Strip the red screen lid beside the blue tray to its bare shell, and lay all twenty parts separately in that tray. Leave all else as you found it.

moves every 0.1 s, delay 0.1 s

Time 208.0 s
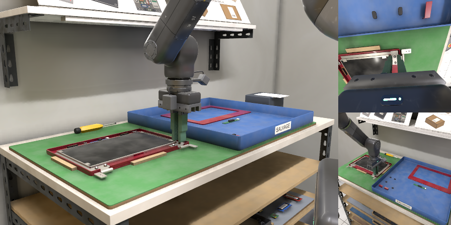C512 R504560456500600500552500415013e530426409

R500500499500555500500
R500499499500556500500
R500499499500556500500
R501500499500552500500
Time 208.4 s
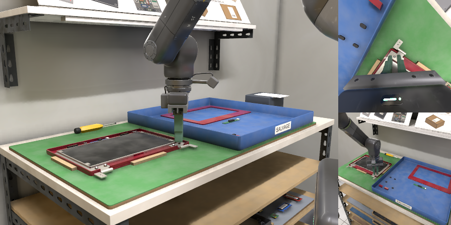C512 R504560456500600500470500405013e529426409

R501502499500532500500
R501504499501511500500
R501503499
R501502499500500500487
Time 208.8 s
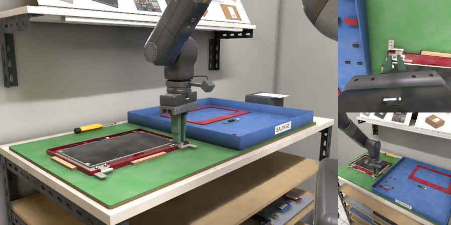C512 R505562456500600500444500417013e529426409

hold
hold
R500499499
hold
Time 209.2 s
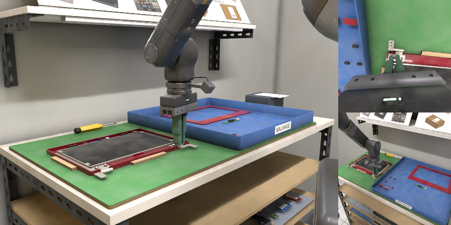C512 R505562456500600500444500417006e529427410

hold
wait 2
R500499499500475500500
R500499499500450500500
R500499499500443500500
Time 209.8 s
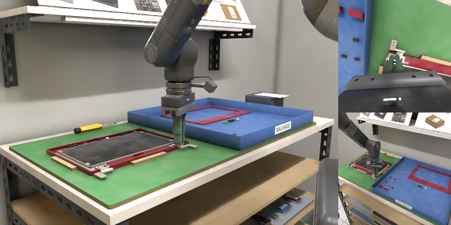C512 R505562456500600500479500402006e529427410

R500499499500443500500
R500499499500442500500
R500499499500442500500
R500499499500442500500
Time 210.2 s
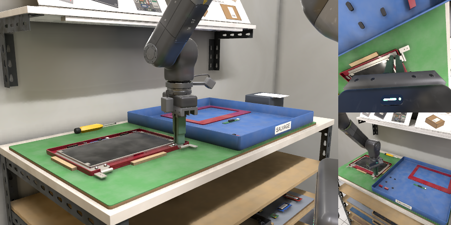C512 R505562456500600500562500422006e529427410

R500499499500442500500
R500499499500442500500
R500499499500442500500
R500499499500442500500
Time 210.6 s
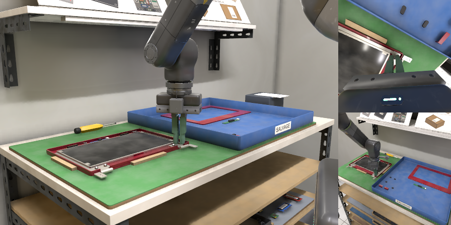C512 R505562456500600500600500499006e529427409

R500499499500442500500
R500499499500442500500
R500499499500442500500
R500499499500442500500
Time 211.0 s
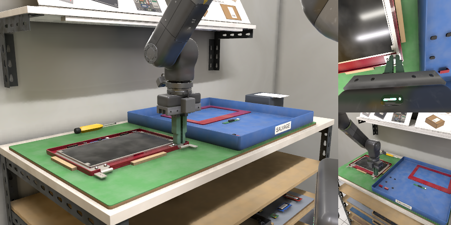C512 R505562456500600500564500577006e529427410

R500499499500443500500
R500499499500443500500
R500499499500442500500
R500499499500442500500
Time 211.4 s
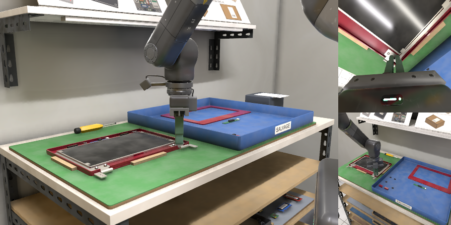C512 R505562456500600500480500598006e529427410

R500499499500442500500
R500499499500442500500
R500499499500442500500
R500499499500442500500
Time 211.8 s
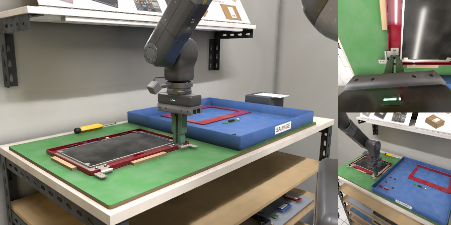C512 R505562456500600500411500546006e529427410

R500499499500442500500
R500499499500442501500
R500499499500446501510
R500499499500467500507
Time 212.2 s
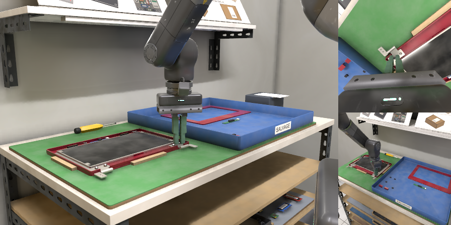C512 R505562456500600500407500463006e529427410

R500499499500489500500
hold
hold
hold
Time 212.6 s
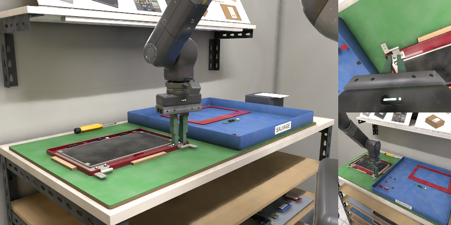C512 R504562456500600500411500454013e529427410

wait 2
R501496499500511500500
R500493499500524500500
R500495499500539500500
R500498499500550500500
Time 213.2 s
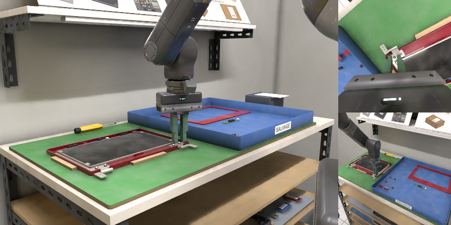C512 R504560456500600500403500478013e529426409

R500499499501555500500
R501499499501556500500
R501499499500556500500
R501499500500556500500
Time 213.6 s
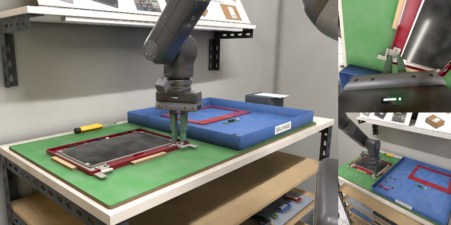C512 R504560456500600500418500558013e529426409

R500500499500556500500
R500500499500555500500
R500499499500555500500
R501499499500556500500
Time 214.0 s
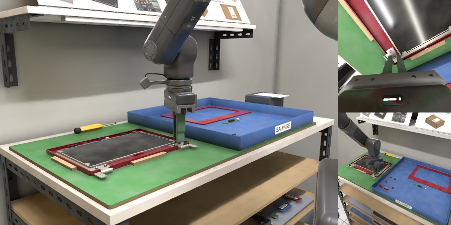C512 R504560456500600500490500599013e529426409

R501499499500556500500
R501499499501556500500
R500499499501556500500
R500499499500556501500
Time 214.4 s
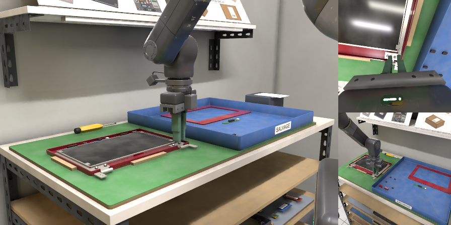C512 R504560456500600500569500572013e529426409

R501499500500556501500
R501499500500556500500
R500500499500555500500
R500500499500555500500
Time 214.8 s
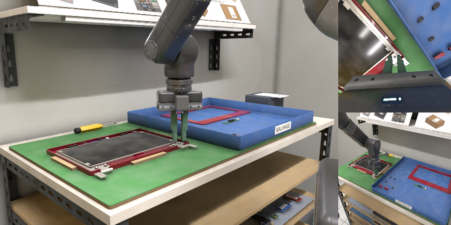C512 R504560456500600500600500495013e529426409

R501499499500556500500
R501499499500556500500
R500499499500556500500
R500499499500556500500
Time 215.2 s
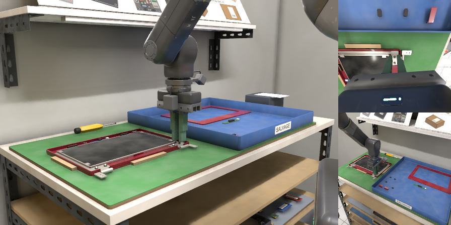C512 R504560456500600500562500421013e529426409

R501499499500556501500
R501499499501556500500
R500499499501556500500
R500500499500552500500
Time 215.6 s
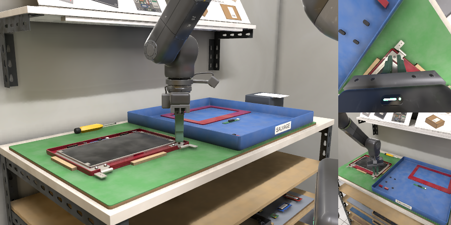C512 R504560456500600500480500402013e529426409

R501502499500532500500
R501504499
hold
R501501499500500500487
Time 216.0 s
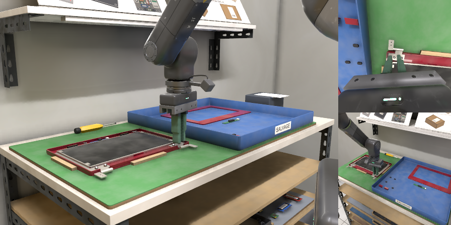C512 R504561456500600500444500417013e529426409

hold
hold
R500500499
hold
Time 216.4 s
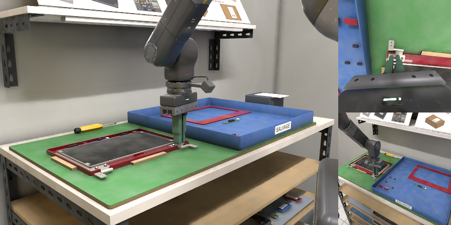C512 R505562456500600500444500417006e529426409

hold
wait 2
R500500499500475500500
R500500499500450500500
R500500499500443500500
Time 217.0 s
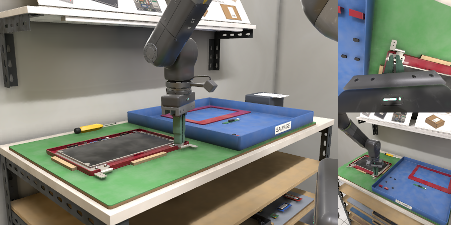C512 R505562456500600500478500402006e529427409

R500500499500442501500
R500500499500442500500
R500500499500442500500
R500500498500442501500
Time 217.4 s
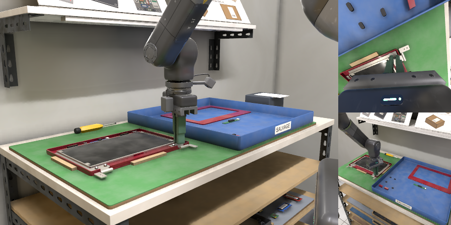C512 R505562456500600500562500421006e529426409

R500500498500442501500
R500500499500442500500
R500500499500442500500
R500500499500442500500
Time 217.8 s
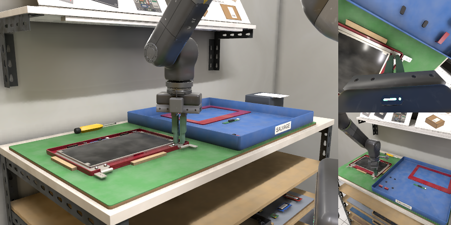C512 R505562456500600500600500498006e529426409

R500500499500442500500
R500500498500442500500
R500500498500442500500
R500500499500442500500
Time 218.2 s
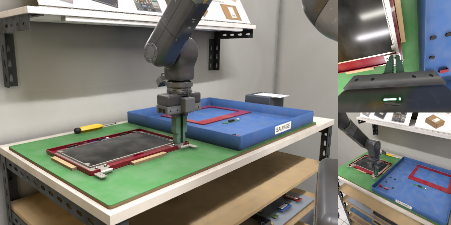C512 R505562456500600500564500577006e529426409

R500500499500442500500
R500500499500442500500
R500500499500442500500
R500500499500443500500
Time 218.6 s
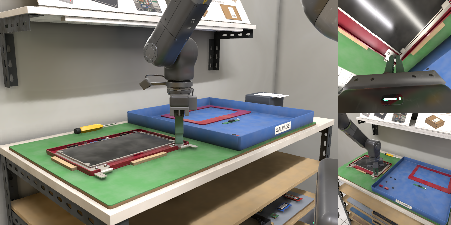C512 R505562456500600500480500598006e529426409

R500500499500443500500
R500500499500442501500
R500500499500442501500
R500500499500442501500
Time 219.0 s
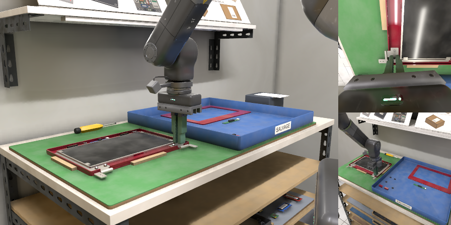C512 R505562456500600500412500547006e529426410

R500500499500442500500
R500500499500442500500
R500500499500446501510
R500500499501467501507
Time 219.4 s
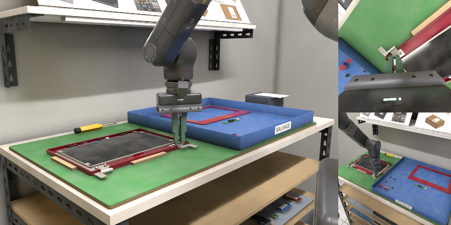C512 R505562456501600500407501463006e529427410

R500500499501489501500
R500500499500498501500
hold
hold
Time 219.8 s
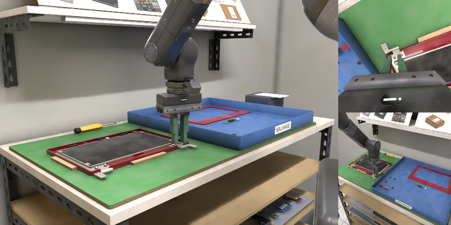C512 R504561456500600500412500453013e529426409

hold
hold
R501497499500512500500
R501495500500525500500
R500495500500539500500
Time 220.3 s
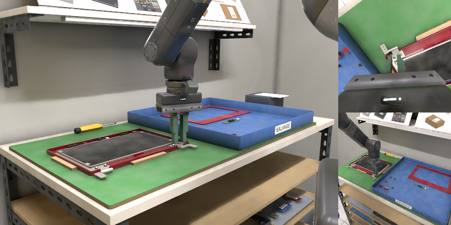C512 R505561456500600500404500470013e529426409

R500497499500550500500
R500499499501555500500
R501500499501556500500
R501499499500556500500
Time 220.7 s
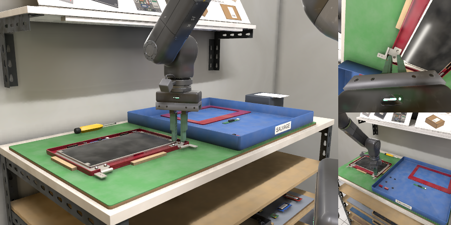C512 R504560456500600500413500549013e529426409

R501499499500555500500
R500499499500555500500
R500499499500556500500
R501499499500556500500
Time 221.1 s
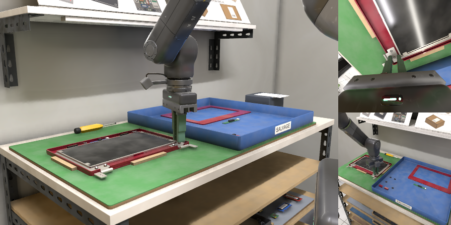C512 R504560456500600500480500598013e530426409

R501500499500556500500
R500500500500556500500
R500499500500556500500
R501499499500556500500
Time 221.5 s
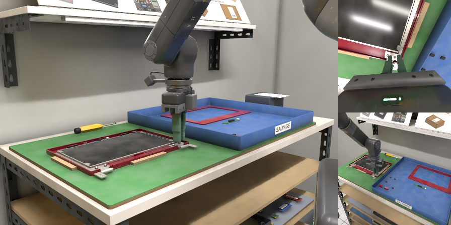C512 R504560456500600500561500579013e529426409

R501499499500556500500
R500499499500556500500
R500499499501555500500
R501500499501555500500
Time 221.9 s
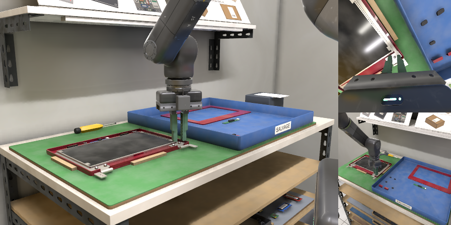C512 R504560456500600500600500506013e529426409

R501499499500556501500
R500499499500556501500
R500499499500556500500
R501500499500556500500
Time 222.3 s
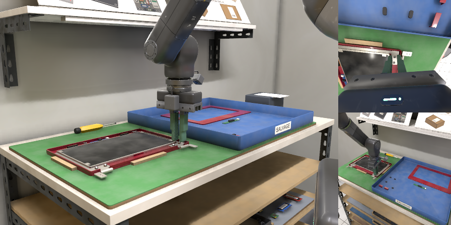C512 R504560456500600500570500428013e530426409

R501499499500556500500
R501499499500556500500
R500499499500556500500
R500500499500555500500
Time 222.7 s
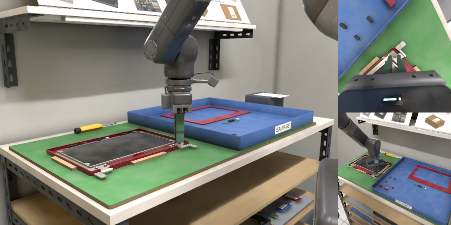C512 R505560456500600500491500400013e530426409

R500500500500551500500
R500501500501532500500
R501503499501511500500
R501503498
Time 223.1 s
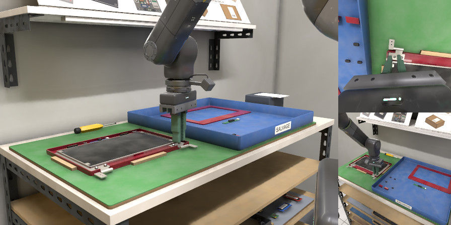C512 R504561456500600500444500417013e529426409

R501502499500500500487
R501500499
hold
hold
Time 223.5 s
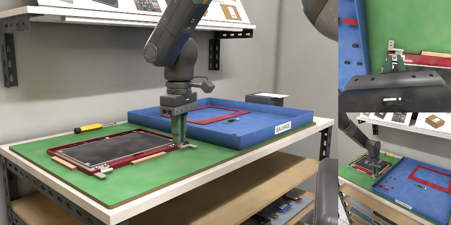C512 R505562456500600500444500417006e529426409

hold
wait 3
R500499499500477500500
R500499499500454500500
R500499499500448500500
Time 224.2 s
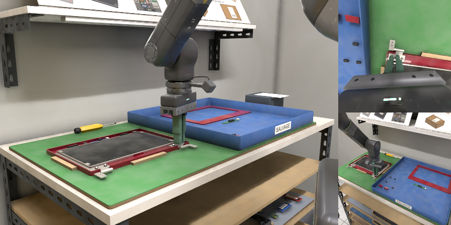C512 R505562456500600500466500406006e529426409

R500499499500447500500
R500499499500447500500
R500499499500447500500
R500499499500446500500
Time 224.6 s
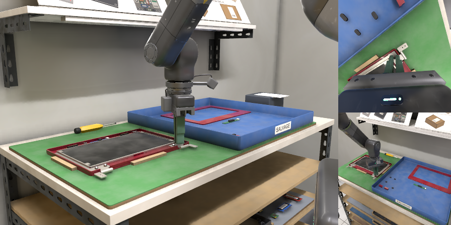C512 R505562456500600500545500411006e529426409

R500499499500446500500
R500499499500447500500
R500499499500447500500
R500499499500447500500
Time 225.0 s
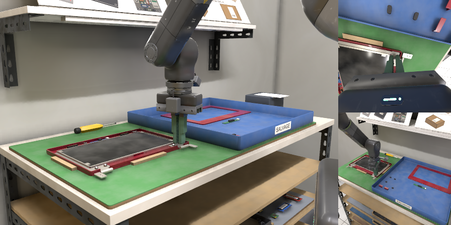C512 R505562456500600500596500472006e529426409

R500499499500447500500
R501500499500446500500
R501500499500450500500
R501499499500469500500
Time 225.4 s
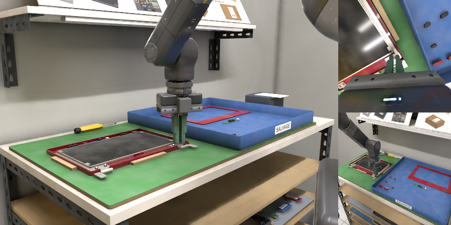C512 R505562456500600500586500551006e529426409

hold
hold
hold
R500497499
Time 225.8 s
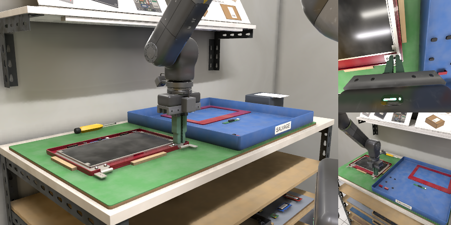C512 R505562456500600500576500565006e529426409

R500494499
R500490499
R501487499
R501490499
